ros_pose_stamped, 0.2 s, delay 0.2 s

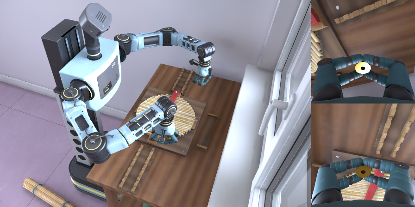R 470 -166 62, 0 0 -100, -98 -22 0, 0, tips 19 -8 108, 19 8 107, -19 8 107, -19 -8 107. L 524 285 64, 4 1 -100, 33 95 2, 0, tips 19 6 108, 19 -8 108, -19 -7 108, -19 8 107. Base. Camera 711 -888 1048, -26 66 -70, 93 37 1
right_pose: {position: {x: 0.4704, y: -0.1660, z: 0.0625}, orientation: {x: 0.782, y: -0.624, z: 0.002, w: 0.000}}
right_gripper: {position: 0.0000}
right_thumb: {thumb_x: 0.0186, thumb_y: -0.0076, thumb_z: 0.1076}
right_index: {index_x: 0.0186, index_y: 0.0080, index_z: 0.1073}
right_middle: {middle_x: -0.0186, middle_y: 0.0079, middle_z: 0.1074}
right_ring: {ring_x: -0.0186, ring_y: -0.0079, ring_z: 0.1069}
left_pose: {position: {x: 0.5238, y: 0.2846, z: 0.0641}, orientation: {x: 0.166, y: 0.986, z: 0.008, w: 0.017}}
left_gripper: {position: 0.0000}
left_thumb: {thumb_x: 0.0186, thumb_y: 0.0056, thumb_z: 0.1077}
left_index: {index_x: 0.0186, index_y: -0.0078, index_z: 0.1078}
left_middle: {middle_x: -0.0186, middle_y: -0.0070, middle_z: 0.1082}
left_ring: {ring_x: -0.0186, ring_y: 0.0079, ring_z: 0.1074}
base: {forward: 0.0000, left: 0.0000, turn_left: 0.000}

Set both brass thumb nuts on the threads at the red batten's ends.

right_pose: {position: {x: 0.4161, y: -0.1408, z: 0.0593}, orientation: {x: 0.875, y: -0.484, z: -0.001, w: 0.000}}
right_thumb: {thumb_x: 0.0186, thumb_y: -0.0037, thumb_z: 0.1052}
right_index: {index_x: 0.0186, index_y: 0.0027, index_z: 0.1030}
right_middle: {middle_x: -0.0186, middle_y: 0.0025, middle_z: 0.1029}
right_ring: {ring_x: -0.0186, ring_y: -0.0028, ring_z: 0.1028}
left_pose: {position: {x: 0.4241, y: 0.2160, z: 0.0621}, orientation: {x: -0.001, y: 1.000, z: -0.001, w: 0.002}}
left_gripper: {position: 0.0003}
left_thumb: {thumb_x: 0.0186, thumb_y: 0.0011, thumb_z: 0.1045}
left_index: {index_x: 0.0186, index_y: -0.0005, index_z: 0.1025}
left_middle: {middle_x: -0.0186, middle_y: 0.0005, middle_z: 0.1019}
left_ring: {ring_x: -0.0186, ring_y: 0.0010, ring_z: 0.1023}
base: {forward: -0.0001, left: 0.0000, turn_left: 0.000}
